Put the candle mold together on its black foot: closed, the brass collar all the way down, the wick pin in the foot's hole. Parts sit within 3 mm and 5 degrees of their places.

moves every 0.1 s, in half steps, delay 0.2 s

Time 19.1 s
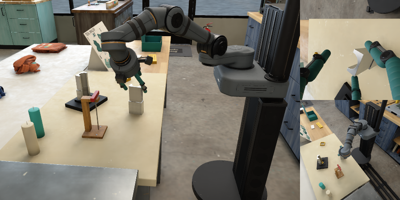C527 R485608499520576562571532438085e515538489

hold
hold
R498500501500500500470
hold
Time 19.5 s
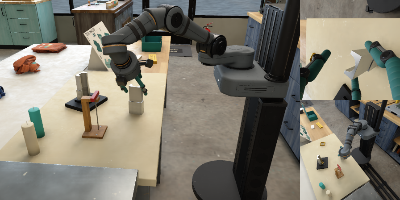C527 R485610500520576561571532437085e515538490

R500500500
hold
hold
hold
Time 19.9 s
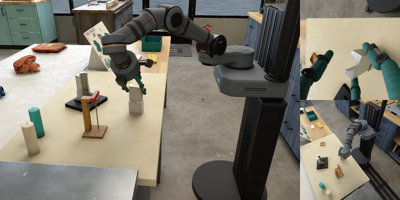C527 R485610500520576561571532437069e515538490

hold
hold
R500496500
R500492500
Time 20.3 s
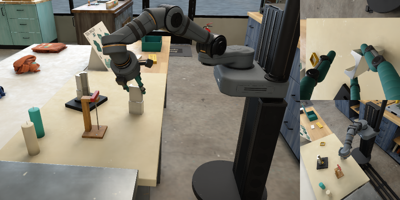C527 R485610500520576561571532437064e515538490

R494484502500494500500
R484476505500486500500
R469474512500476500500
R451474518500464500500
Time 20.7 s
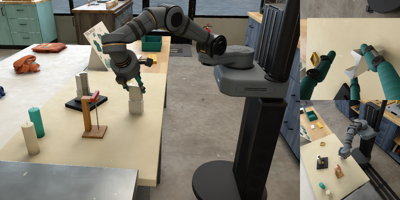C527 R485609500520576562571532438063e515538490

R436478522500452500500
R425482525501444502500
R423486524501442502500
R420486524500440500500
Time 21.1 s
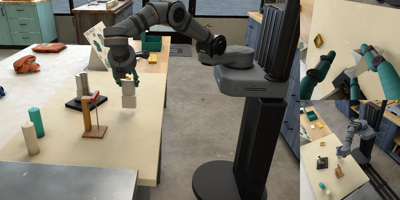C527 R474603503503576565586532459063e517534492

R420486524497440500500
R421486523497440500500
R424486523498442501500
R423486521500442500500
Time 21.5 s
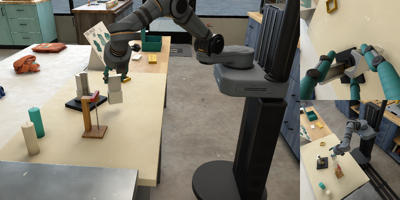C527 R459601508478576561595532495063e520527500

R424486523500444500500
R427490523500448500500
R436494522497458500500
R447498520497472500500
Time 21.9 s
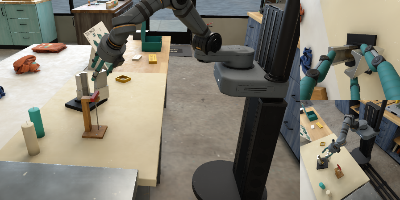C527 R442599512454576546588532535063e521521512

R462500516500484500500
R476502508501492502500
R488502504
hold
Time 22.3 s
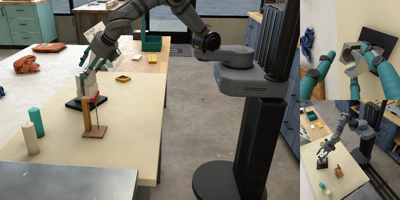C527 R429598517444577531575532558063e519521521

R501498502
hold
hold
R498502501
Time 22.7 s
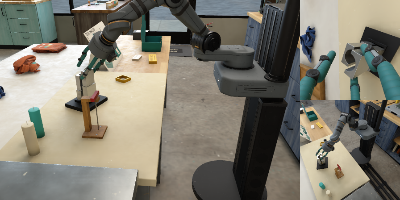C527 R427599518443576530574532559063e518521521

R494504502499500498500
R491508505
R489512506
R491516505
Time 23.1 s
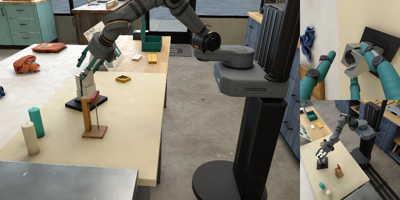C527 R426600518443577530574532559063e518522521

R494516502
R498514501
R502514499
R502510499
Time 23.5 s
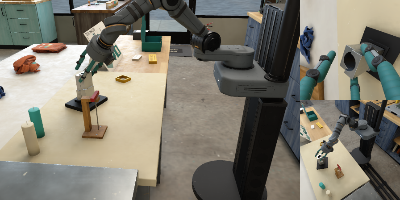C527 R424603519443576530574532559063e515524521

R502508499
hold
hold
R501502502499500498532
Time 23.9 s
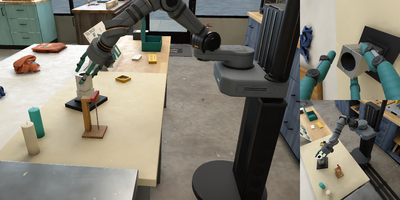C527 R424605519443576530574532559063e515525521

hold
hold
hold
hold
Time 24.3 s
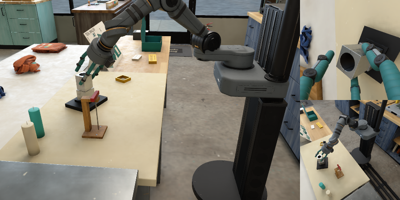C527 R424606519443577530574532559073e515525521

hold
hold
hold
hold
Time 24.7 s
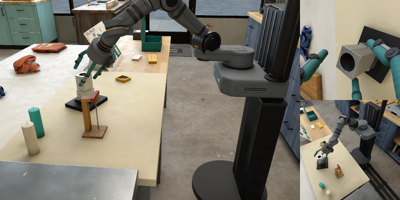C527 R424606519443577530574532559096e515525521

R502492499
R505484496
R511470494
R521460494500502500500
R536460500496502501500
R553468510492502499500
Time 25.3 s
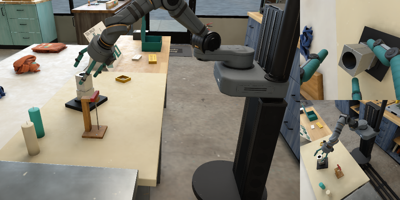C527 R426602518443577530574532559096e516523521

R574484527486504498500
R588502539480508497500
R595514548475508497500e567460577
R594522556472510496500
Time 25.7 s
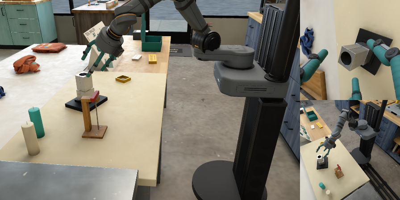C527 R437595520444578526575536555096e526514527

R585528571468512494500
R571532579464512492500
R547534585460512490500
R530534591461514489500e517508598
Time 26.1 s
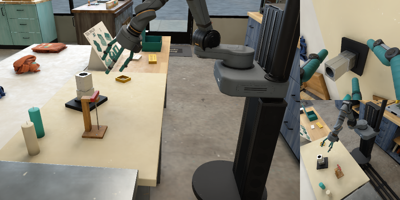C527 R456599533446583514579545542096e540506544

R514532593463514488500e506524604
R507532591463514488500e504538603
R503532589461514489500
R498532595459514486500
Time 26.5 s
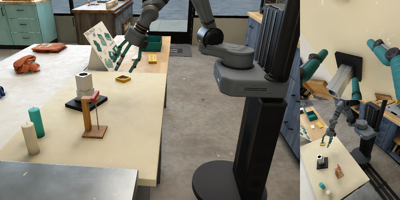C527 R462606552452588496586547521096e545507564

R491534603458516485500
R488536605458516485500
R488538600461514485500
R491536580469512486500
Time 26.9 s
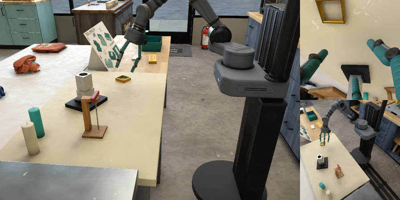C527 R462613572461589476592540498096e541517584

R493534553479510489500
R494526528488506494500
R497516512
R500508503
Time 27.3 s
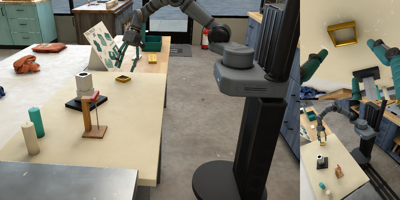C527 R460621589468585459595527482096e532531600

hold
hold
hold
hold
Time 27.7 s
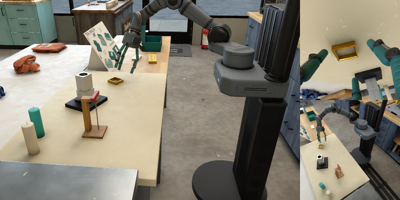C527 R459623590468585457595526481096e531533602

R490496493
R479494486
R465492474
R456492469
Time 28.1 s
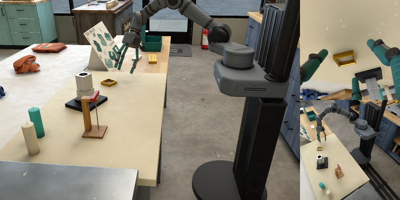C527 R459622590468585458595526480096e531533601

R453494465501498502500
R460502470
R475508481
R488508491
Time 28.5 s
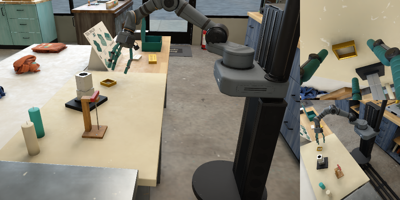C527 R450621583468585457595526481096e525535597

R496504498
hold
hold
hold
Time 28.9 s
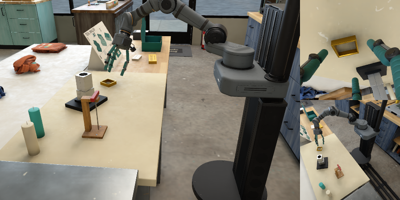C527 R447622581468585458595526482096e522537595

R491498495500498500500
R482496486
R474498480
R471498479
R477502483500498500500
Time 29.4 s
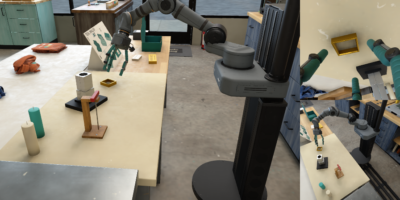C527 R445622579468585457595527482096e521538594

R484506489
R492506493
hold
hold
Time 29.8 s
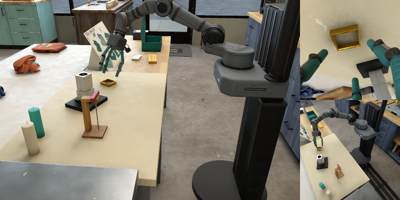C527 R440622575469585457595526484096e517541592

hold
R499506498
R498516497
R495528494
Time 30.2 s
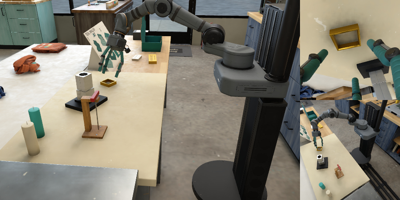C527 R440623575469585457595526483096e516541592

R494536492501502502500
R493536490
R495530494
R495518496
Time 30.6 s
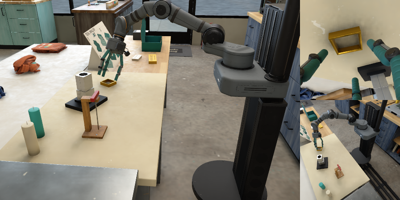C527 R439628574468585457595527483096e515544591

R499512498
hold
R500500500
hold
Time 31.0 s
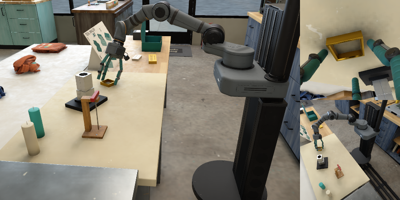C527 R438633573468585457595527483096e514546591

hold
R500500500500500500473
hold
hold
hold
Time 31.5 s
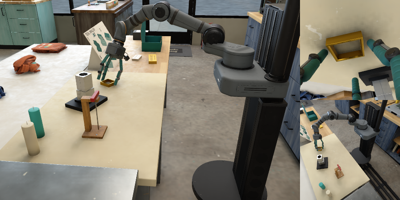C527 R438633573468585458595527483096e514546591

hold
hold
hold
hold
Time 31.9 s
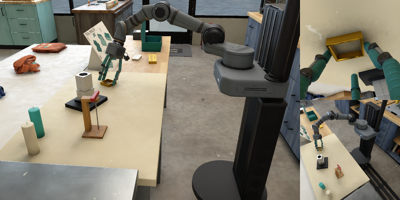C527 R438633573468585458595527483078e514546591

hold
R500494500
R499484498
R495466491500506500500
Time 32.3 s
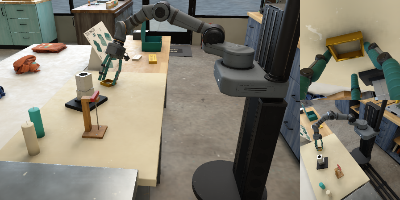C527 R438633573468585458595527483077e514546591

R493446480500514500500
R489424466500526500500
R485408454500536500500
R478402441500544500500
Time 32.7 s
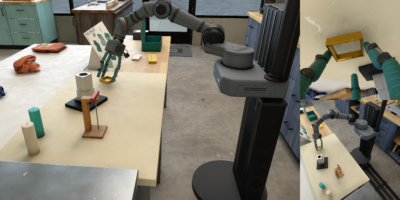C527 R437628572466585458594527479077e516541589

R473402432499550498500
R471408426499554498500
R473420425502556499500
R471436424502560499500
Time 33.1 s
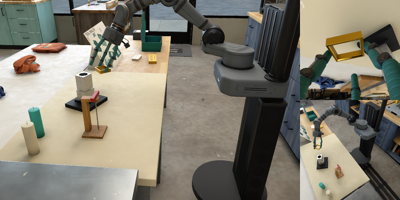C527 R433606559455584471582527449077e522525576

R470450422500560500500
R469468423501560502500
R471482426503560500500
R473492425503560500500
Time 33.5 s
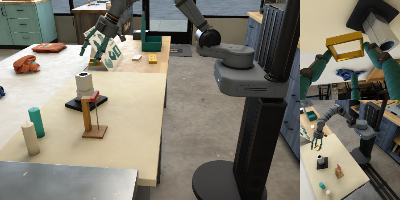C527 R427592543448585492553525419077e523516555

R474500430503558500500
R479508443502548503500
R484512459502536503500
R491510479501522502500
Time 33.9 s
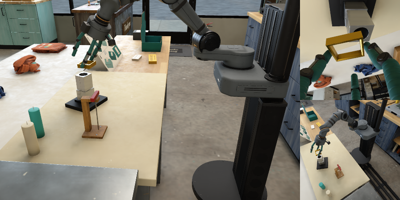C527 R422589526450585515515525404077e515521532

R496508488500510500500
R499506496
hold
hold
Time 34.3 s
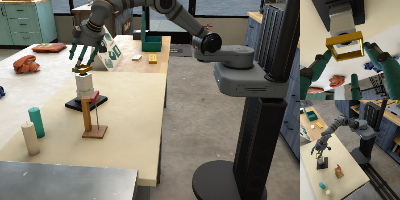C527 R420592520453585525497526404077e510527522

hold
R501504502
R502510503
R502516503
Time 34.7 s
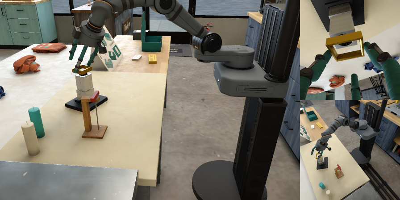C527 R420592520453585525497526404077e510527522

R502522503502500499500
R503530500
R502534499
R503542500
